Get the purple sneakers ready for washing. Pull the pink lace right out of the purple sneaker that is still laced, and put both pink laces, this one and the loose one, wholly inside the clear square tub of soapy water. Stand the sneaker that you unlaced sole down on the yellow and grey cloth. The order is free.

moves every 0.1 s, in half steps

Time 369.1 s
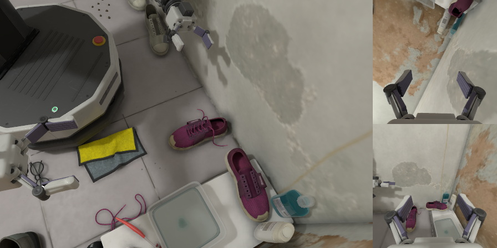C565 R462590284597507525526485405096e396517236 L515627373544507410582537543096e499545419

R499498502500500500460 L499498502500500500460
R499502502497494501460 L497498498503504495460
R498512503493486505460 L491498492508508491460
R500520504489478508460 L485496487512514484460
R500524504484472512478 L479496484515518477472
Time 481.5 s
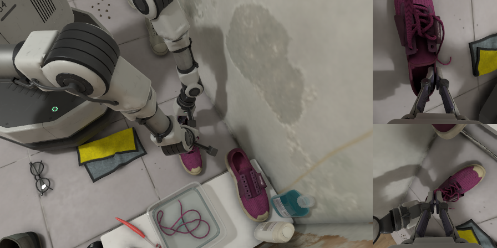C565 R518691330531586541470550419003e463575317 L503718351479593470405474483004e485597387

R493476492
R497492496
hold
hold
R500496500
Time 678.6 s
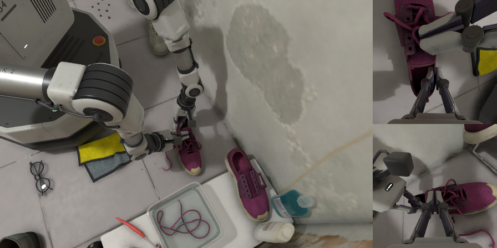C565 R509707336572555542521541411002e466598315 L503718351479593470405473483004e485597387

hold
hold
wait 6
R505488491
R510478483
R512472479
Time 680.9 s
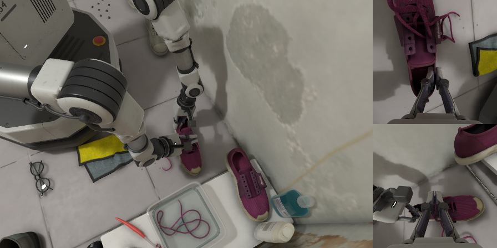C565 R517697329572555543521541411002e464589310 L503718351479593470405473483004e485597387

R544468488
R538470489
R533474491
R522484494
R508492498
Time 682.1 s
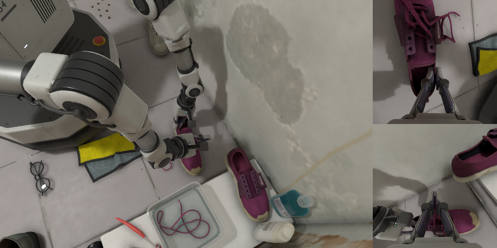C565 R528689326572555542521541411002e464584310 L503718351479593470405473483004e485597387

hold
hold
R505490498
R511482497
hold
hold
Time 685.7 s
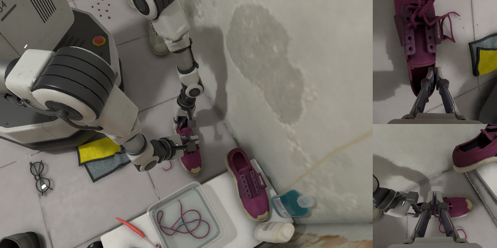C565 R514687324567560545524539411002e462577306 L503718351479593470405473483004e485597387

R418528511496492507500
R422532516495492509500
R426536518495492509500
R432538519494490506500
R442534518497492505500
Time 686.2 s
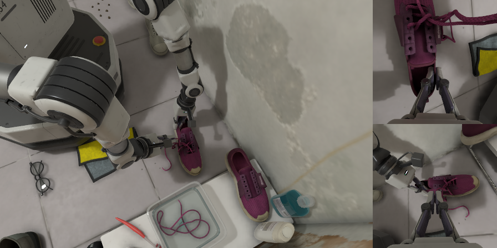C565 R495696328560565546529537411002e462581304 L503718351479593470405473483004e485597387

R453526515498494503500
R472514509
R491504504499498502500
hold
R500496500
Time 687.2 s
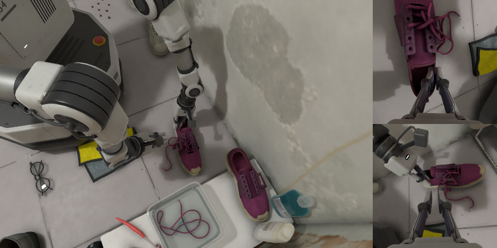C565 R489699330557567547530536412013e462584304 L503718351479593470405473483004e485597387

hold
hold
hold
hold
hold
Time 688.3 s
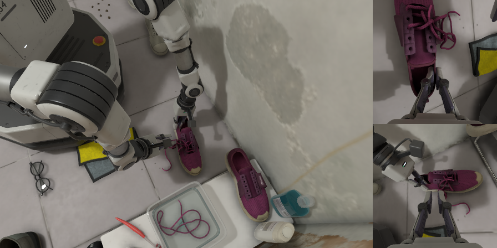C565 R494698328556568548532536412013e462582303 L503718351479593470405473483004e485597387

R557494484499494502500
R557506489499494502500
R558516496498494503500
R555522501496494503500
R548522504497494501500
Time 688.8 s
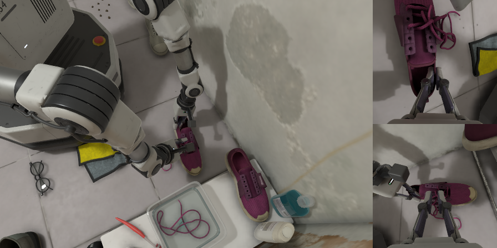C565 R510700325550570551537536414013e463586304 L503718351479593470405473483004e485597387

R537518503
R522508501500498500500
hold
hold
hold
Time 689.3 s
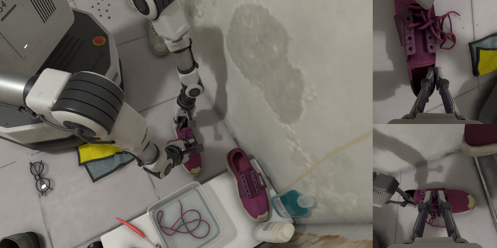C565 R516703325548571552538536415013e463590304 L503718351479593470405473483004e485597387

R504512509
R507526516
R505532516
R500526512
R499524511
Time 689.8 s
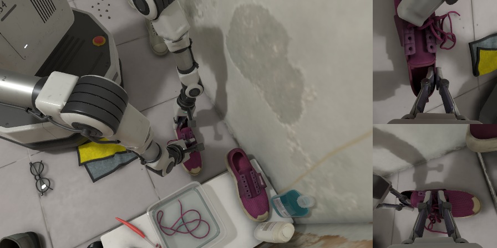C565 R517709328549571552538536415013e464596306 L503718351479593470405473483004e485597387

R500522509
R499512506
hold
hold
hold
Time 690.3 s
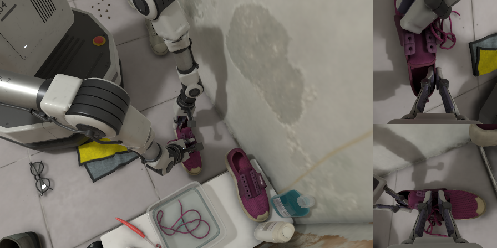C565 R517712329549570552538536415013e464599307 L503718351479593471405473483004e485597387

hold
R497500501500500500487
hold
hold
hold
hold
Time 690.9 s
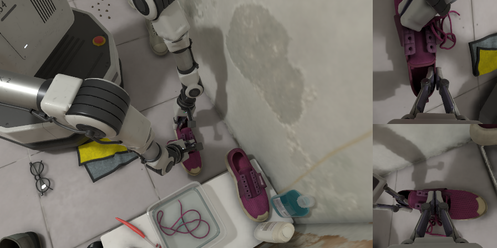C565 R516712329549570552538536415002e464599307 L503718351479593471405473483004e485597387

R499498502
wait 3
R493490492
R488482484
R489484487
hold
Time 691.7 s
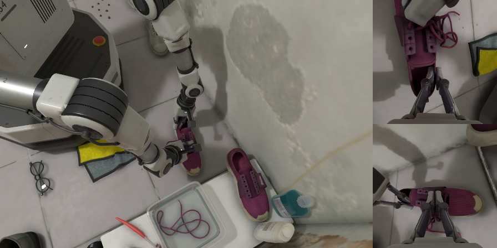C565 R515710328549570552538536415002e464596306 L503718351479593470405473484004e485597387

hold
hold
hold
hold
hold
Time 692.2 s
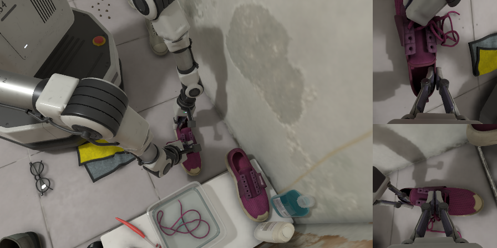C565 R515710328549570552538536415002e464596306 L503718351479593470405473484004e485597387

hold
hold
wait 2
R490492494
R481490489
R484490488
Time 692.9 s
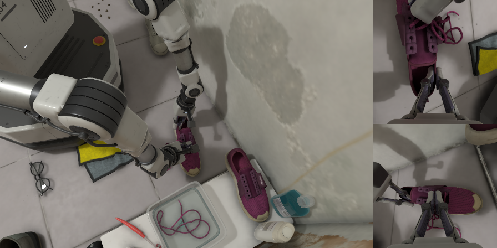C565 R513709326549570552538536415002e464595305 L503718351479593470405474485004e484597387

hold
hold
hold
hold
hold
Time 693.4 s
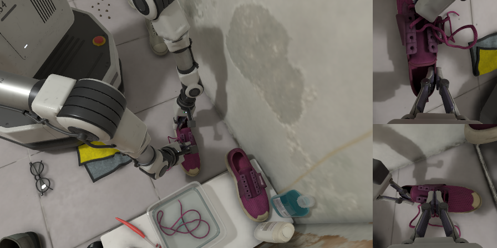C565 R512709326549570552538536415002e464594304 L503718351479593470405473484004e485597387

hold
hold
hold
hold
hold
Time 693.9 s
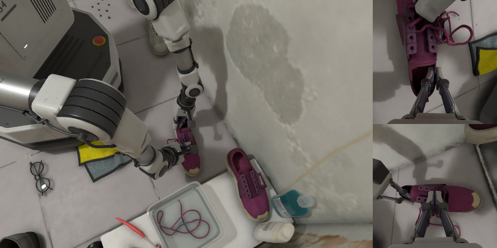C565 R512709326549570552538536415002e464594304 L503718351479593470405473484004e485597387

hold
hold
hold
hold
hold
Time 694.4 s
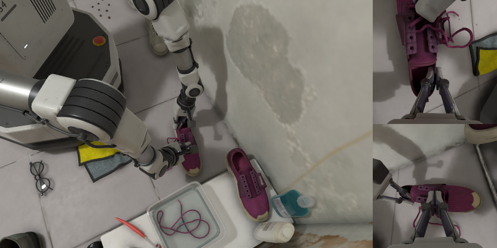C565 R512709326549570552538536415002e464594304 L503718351479593470405473484004e485597387

hold
hold
hold
R497498501500500500514
hold
hold
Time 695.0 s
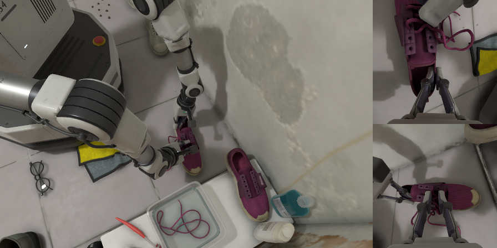C565 R512708326549570552538536415016e464594304 L503718351479593470405473483004e485597387

hold
R500498500
hold
hold
hold
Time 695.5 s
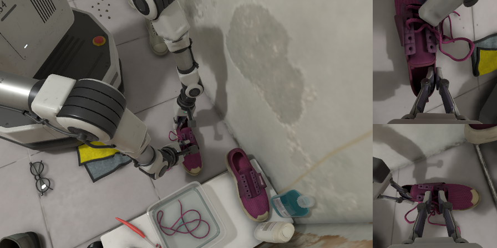C565 R512708326549570552538536415016e463594304 L503718351479593470405473483004e485597387

hold
hold
hold
hold
R511486501
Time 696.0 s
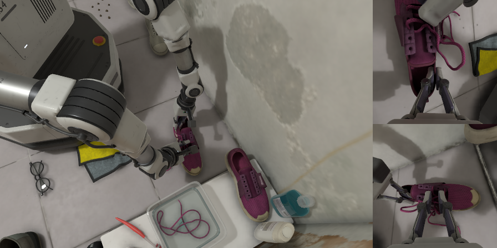C565 R512708326549570552538536415016e463594304 L503718351479593470405473483004e485597387

R522476506
R527476509
R525486509
R515494506
hold
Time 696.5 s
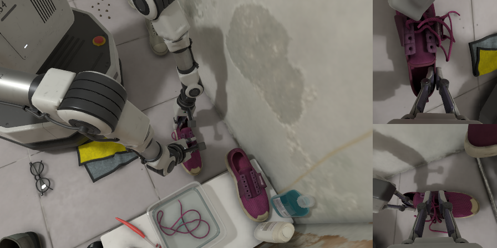C565 R518705328549570552538536415016e464592306 L503718351479593470405473483004e485597387

hold
R499498502
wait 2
R503502506496496507500
R506506510493494512500
R507510513494496510500
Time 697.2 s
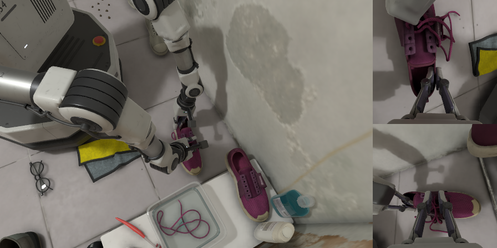C565 R518706329544574551539536415016e464593308 L503718351479593470405473483004e485597387

R505514512496498507500
R503518511
R500518509
R497512505
R498504503
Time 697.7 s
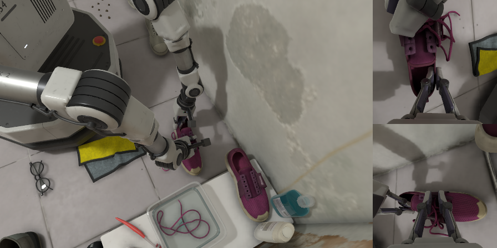C565 R519710331541576550538536415016e465596310 L503718351479593470405473483004e485597387

hold
hold
hold
R498498499500500500484
hold
R497498501
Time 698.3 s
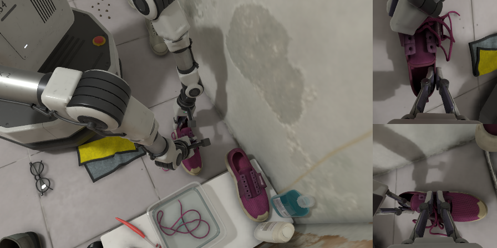C565 R519710331541576550538536415003e465596310 L503718351479593470405473483004e485597387

hold
hold
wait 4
R495488493
R491478483
R488474480
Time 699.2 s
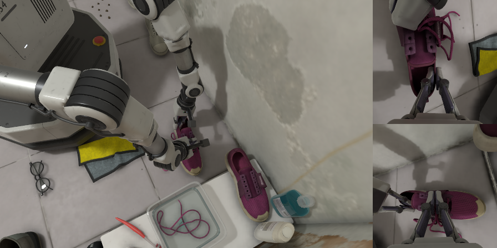C565 R518709330542576550538536415002e465594309 L503718351479593470405473483004e485597387

R488478484
R494484490
hold
hold
hold
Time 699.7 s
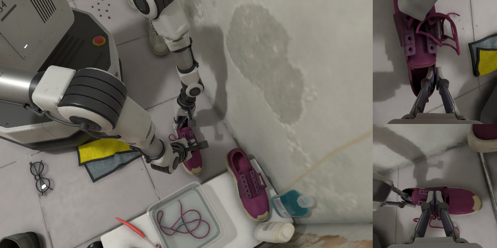C565 R517706328541576550538536415002e464592308 L503718351480593469405474484004e485597387

hold
hold
R485506494
R474514490
R477512492
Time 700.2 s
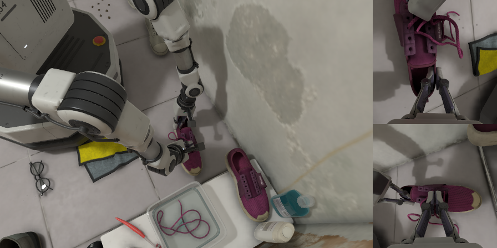C565 R514708326542576550538536415002e464592306 L503718351479593470405474484004e485597387

R488502498
R496498500
hold
hold
R500498500500500500518
hold
